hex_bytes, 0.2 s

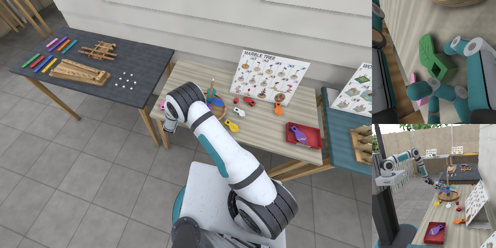R -64 903 606, 9 57 82, -63 67 -40, 93, tips 0 -107 139, 35 -12 147, -12 -17 93, -22 29 147, -97 -32 140. Camera 1649, 0 88 48, 100 0 0

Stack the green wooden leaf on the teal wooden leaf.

80080080080080080071680080080079982880D8008008008407B580C800800800
